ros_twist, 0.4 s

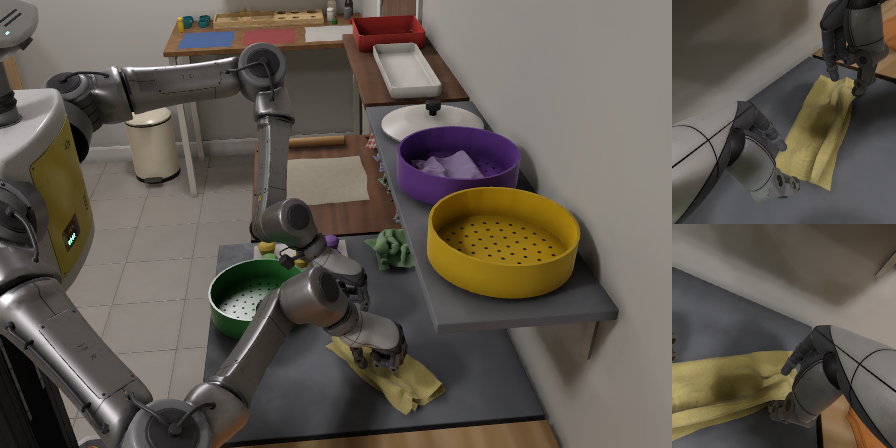R 657 -166 68, 4 19 -98, 99 -15 1, 24, tips 14 22 134, 16 79 135, 7 47 80, -11 43 71. L 609 -15 57, -2 -11 -99, -99 13 0, 25, tips 14 -22 134, 16 -79 136, 7 -47 80, -11 -43 71. Base. Camera 524 -1027 919, 6 84 -54, 100 -9 -3

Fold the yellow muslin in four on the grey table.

right_twist: {linear: {x: -0.033, y: 0.061, z: -0.003}, angular: {x: 0.13, y: -0.05, z: -0.47}}
right_gripper: {position: 0.024}
right_thumb: {thumb_x: 0.000, thumb_y: 0.000, thumb_z: 0.000}
right_index: {index_x: 0.000, index_y: 0.000, index_z: 0.000}
right_middle: {middle_x: 0.000, middle_y: 0.000, middle_z: 0.000}
right_ring: {ring_x: 0.000, ring_y: 0.000, ring_z: 0.000}
left_twist: {linear: {x: 0.036, y: 0.007, z: -0.008}, angular: {x: -0.12, y: 0.04, z: -0.56}}
left_gripper: {position: 0.024}
left_thumb: {thumb_x: 0.000, thumb_y: 0.000, thumb_z: 0.000}
left_index: {index_x: 0.000, index_y: 0.000, index_z: 0.000}
left_middle: {middle_x: 0.000, middle_y: 0.000, middle_z: 0.000}
left_ring: {ring_x: 0.000, ring_y: 0.000, ring_z: 0.000}
cmd_vel: {linear: {x: 0.000, y: 0.000}, angular: {z: 0.000}}
